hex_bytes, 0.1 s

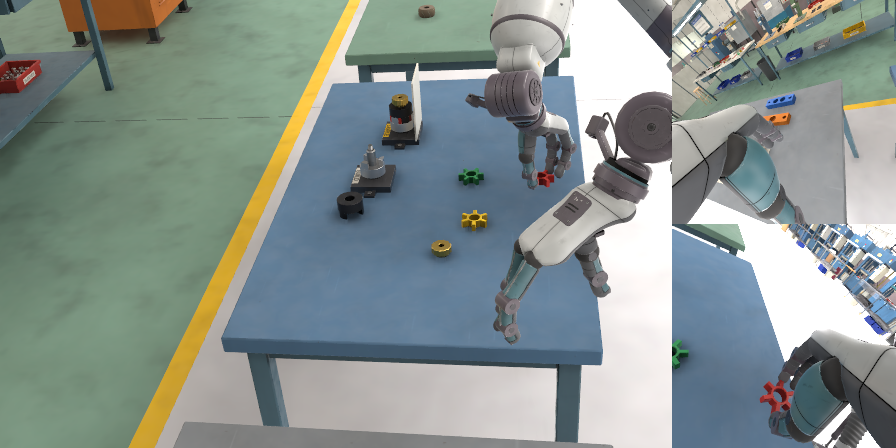R 316 902 1528, 0 100 -2, 75 1 66, 44, tips 21 26 153, 30 91 155, 6 90 154. L 196 706 869, 0 100 0, 92 0 40, 119, tips 22 14 152, 30 -130 154, 6 -130 154. Base. Camera 1845, -6 54 84, 99 11 0

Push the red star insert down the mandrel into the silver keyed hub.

9117997D9800804780A358017F38037F480A805800800800800800800800800800000800800800800800800800800800800800800
